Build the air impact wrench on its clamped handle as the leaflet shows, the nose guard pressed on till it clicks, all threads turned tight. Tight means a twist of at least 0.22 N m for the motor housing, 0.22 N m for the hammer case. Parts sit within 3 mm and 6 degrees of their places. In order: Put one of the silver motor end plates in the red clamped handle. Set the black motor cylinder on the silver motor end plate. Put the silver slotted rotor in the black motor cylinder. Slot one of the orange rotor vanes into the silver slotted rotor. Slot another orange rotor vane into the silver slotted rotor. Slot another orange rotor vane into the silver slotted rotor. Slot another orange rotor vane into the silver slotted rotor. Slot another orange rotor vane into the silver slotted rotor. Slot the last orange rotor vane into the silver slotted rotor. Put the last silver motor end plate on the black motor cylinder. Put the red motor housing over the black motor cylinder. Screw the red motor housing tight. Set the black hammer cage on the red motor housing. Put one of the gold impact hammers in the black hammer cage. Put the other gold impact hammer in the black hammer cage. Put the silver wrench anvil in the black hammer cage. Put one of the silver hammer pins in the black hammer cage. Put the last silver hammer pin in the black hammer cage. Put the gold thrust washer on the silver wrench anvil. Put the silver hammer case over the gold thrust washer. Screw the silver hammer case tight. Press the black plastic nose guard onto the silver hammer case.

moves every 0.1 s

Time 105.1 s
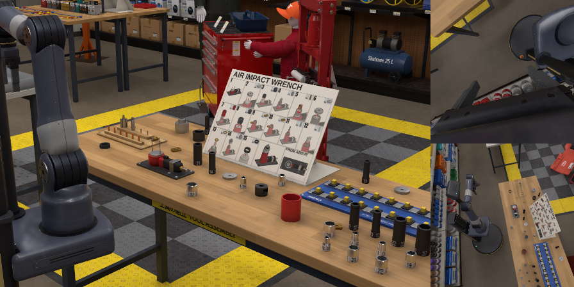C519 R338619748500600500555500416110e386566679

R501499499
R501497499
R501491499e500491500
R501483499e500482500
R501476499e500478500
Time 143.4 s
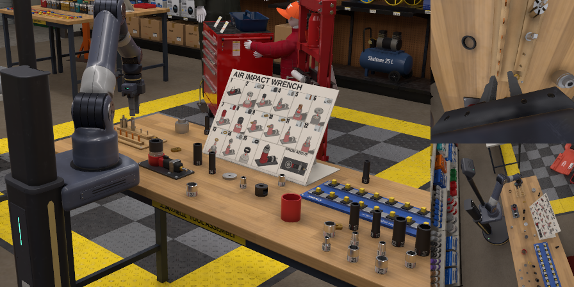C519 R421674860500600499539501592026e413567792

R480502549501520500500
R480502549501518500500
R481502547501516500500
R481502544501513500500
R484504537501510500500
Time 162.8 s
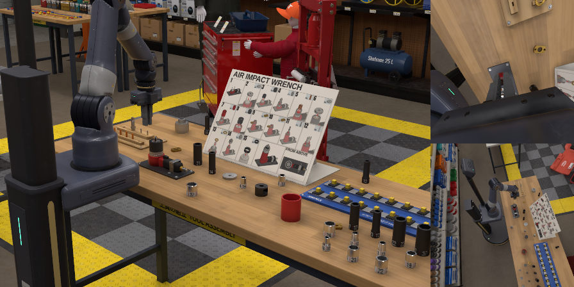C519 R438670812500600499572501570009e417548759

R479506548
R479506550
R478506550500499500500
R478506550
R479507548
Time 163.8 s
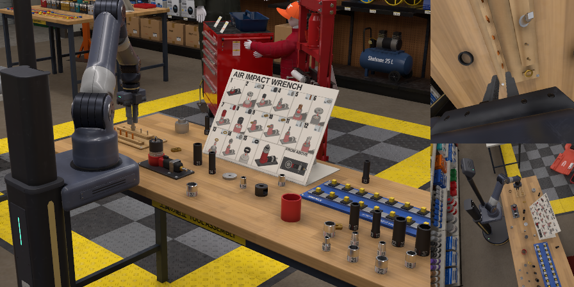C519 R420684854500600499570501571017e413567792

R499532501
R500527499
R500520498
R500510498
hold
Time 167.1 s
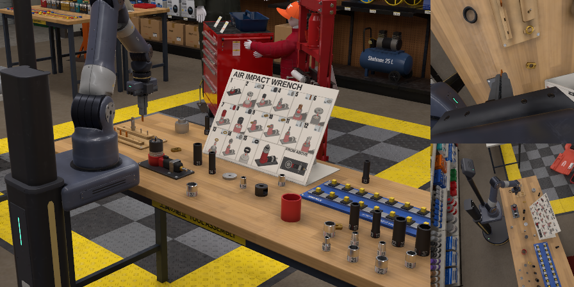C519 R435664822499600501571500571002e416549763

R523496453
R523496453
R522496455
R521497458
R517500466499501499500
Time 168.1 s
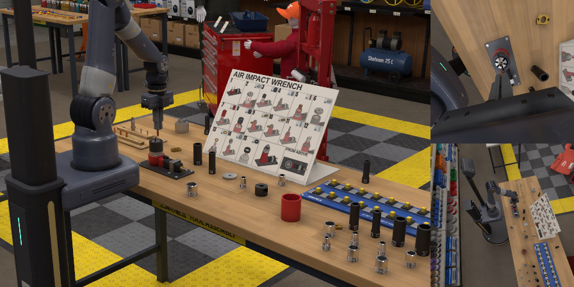C519 R450668790500600500571500570002e417545747

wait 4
R501500500
hold
hold
R500500500
hold
hold
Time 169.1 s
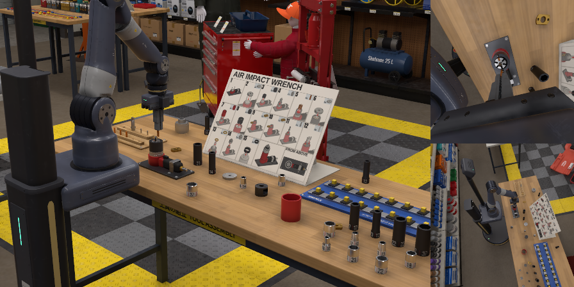C519 R451668790500600500571500570002e418545747

R500502500
R500504500
R500505499500499501500
R500505499
R500505499500499500500
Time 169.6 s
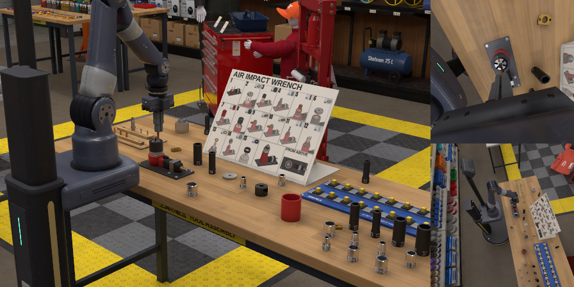C519 R451670790499600500571501571002e419546749

R500505499
R500505500
R500505500
R500505500
R500505499
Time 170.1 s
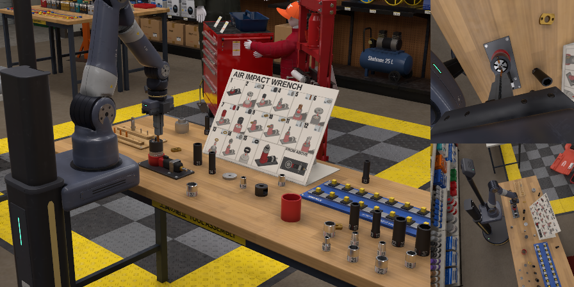C519 R451673790500600500570500571002e421546751

R500505499
R500505499
R500505500
R500505500
R500505499
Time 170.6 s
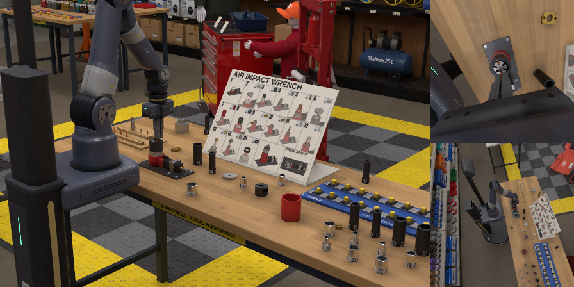C519 R451676790500600500570500571002e423547753

R500504499
R501502499
hold
R500500500
R500500500500500500510
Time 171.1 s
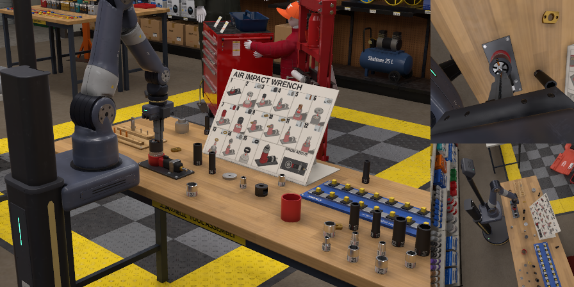C519 R451677790500600500570500571002e423548754

R500500499500500500507
hold
hold
hold
hold
R500490500
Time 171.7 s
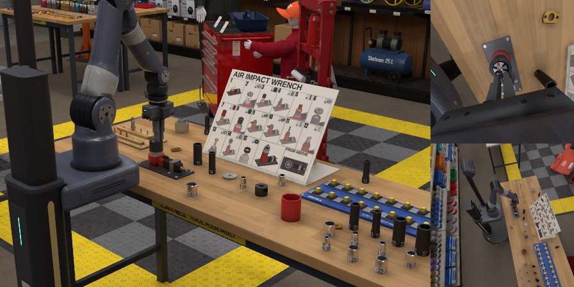C519 R451677790500600500570500571008e424548754

R499480502
R495479509
R490484518500500500509
R485493527
R481500534
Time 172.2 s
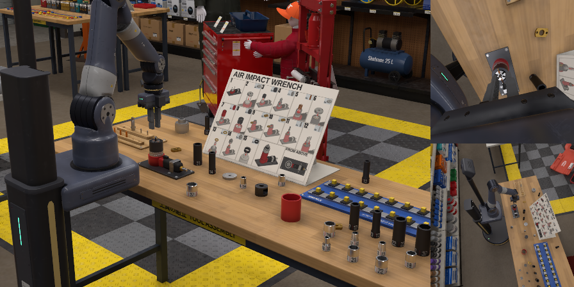C519 R446669800500600500570500571017e418546752

R477504541
R475504545
R474504546
R474505547
R474505546
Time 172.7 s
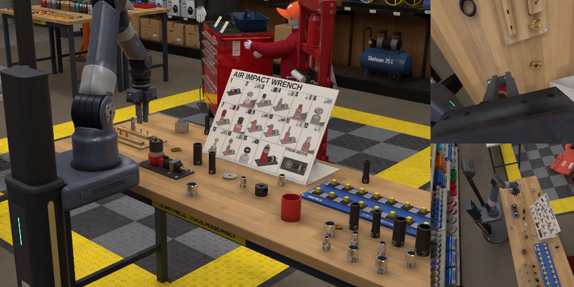C519 R432672825500600499570501571017e417551768

R474505546
R474504546
R474504546
R475504545
R476505543
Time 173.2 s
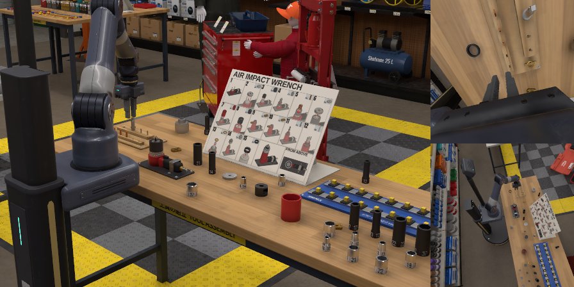C519 R420674848500600499570501571017e412561785

R479506538
R483509530
R489517519
R494526511
R497531504
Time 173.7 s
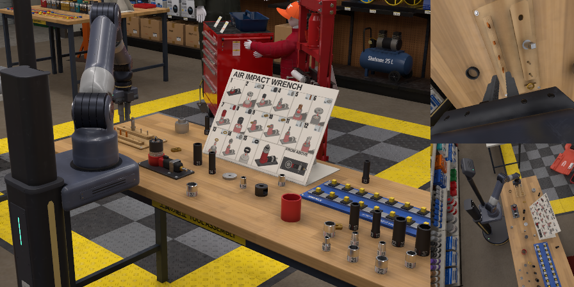C519 R412684863500600499570501571017e409571797

R499531500
R500526498
R500519498
R500510499
hold
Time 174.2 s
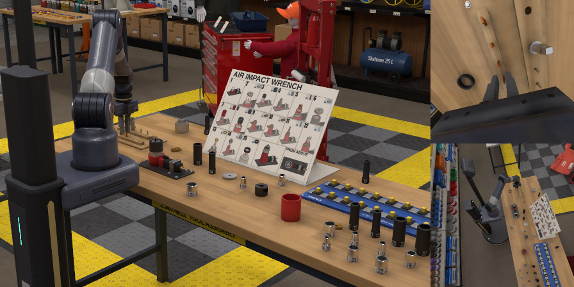C519 R411695863500600500570501571017e409578803

hold
R501499498501500500483
hold
R500499499500500500500
hold
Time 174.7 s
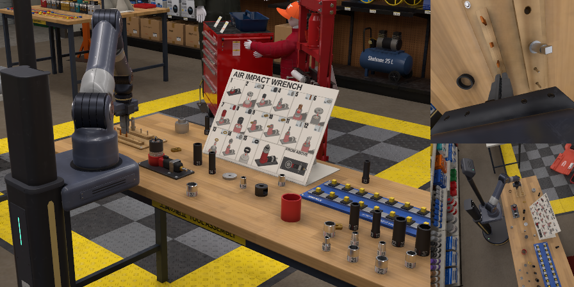C519 R411695863500600500570500571003e409578802

hold
hold
hold
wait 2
R500488499
R500475499
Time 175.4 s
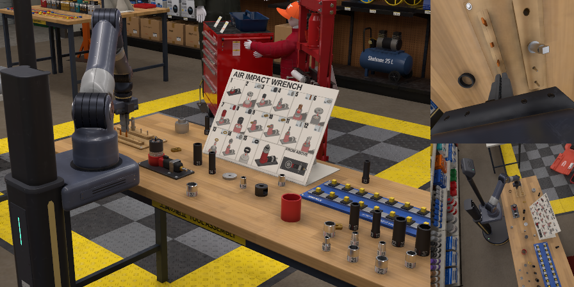C519 R411691863500600500570500571002e409577802

R500462499
R501455498
R503454494
R506459487500499500500
R511470476500495500500
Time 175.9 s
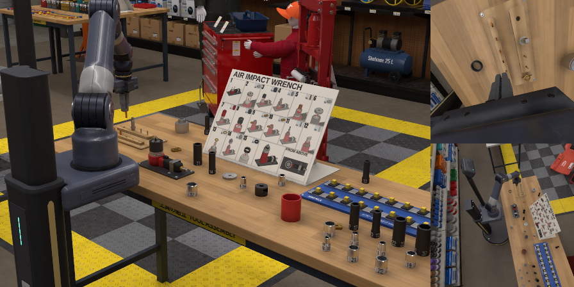C519 R413669859500600501569500572002e409565791

R515482467500491500500
R520490459499485500500
R522494454499480500500
R523495451500477500500
R523495450500475499500
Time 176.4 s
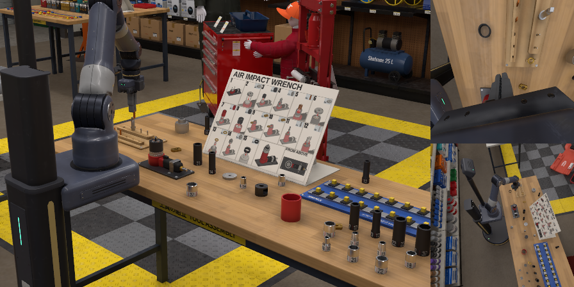C519 R424665836499600501541500591002e413554774

R523496450500473499500
R523496449500472500500
R523495450499473500500
R524495450499474500500
R523496452499477500500
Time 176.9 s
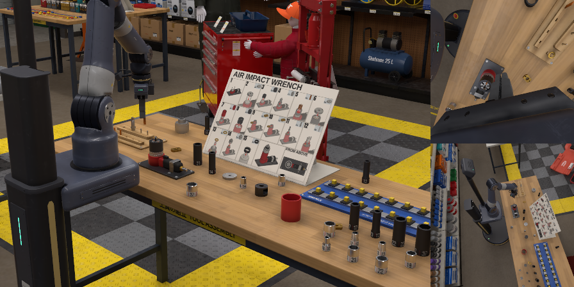C519 R435663811499600500496500600002e414546754

R522497454500481499500
R518500462500487499500
R514504471499492500500
R509511482499496500500
R505515491
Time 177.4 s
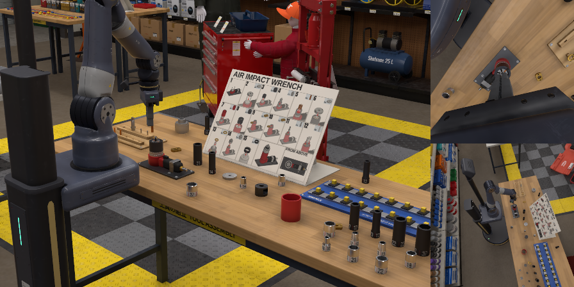C519 R443665793499600500474500597002e414544745

R502511496
hold
R500500499
hold
R500500500
R500502500
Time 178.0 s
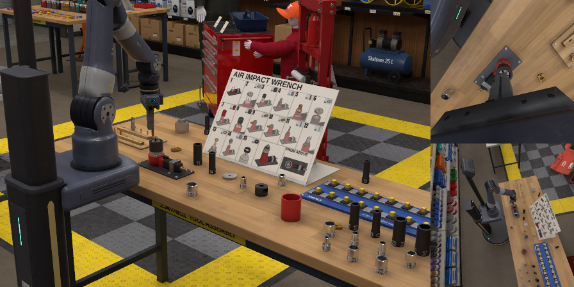C519 R443668792500600500474500597002e415545747

R500504499500499500500
R500505499
R500506499
R500506499
R500505499
